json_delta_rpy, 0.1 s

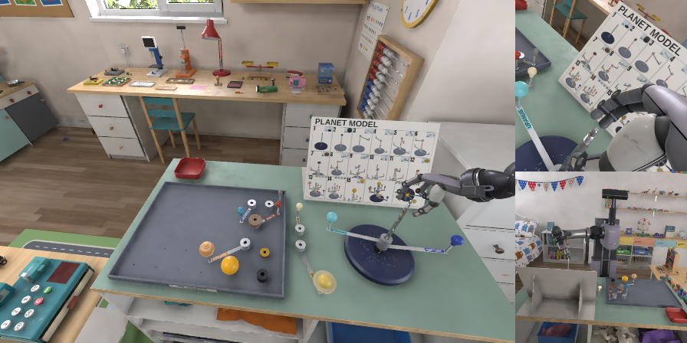R 438 -420 1026, -1 38 -93, 100 1 0, 39, tips 13 13 105, 20 65 105, 5 65 105, -8 34 55. Base. Head -8 41. Camera 134 -15 1437, 75 -10 -65, -14 -99 0

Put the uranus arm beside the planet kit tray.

{"arm": {"position": {"x": -0.1, "y": 0.8, "z": -19.1}}}
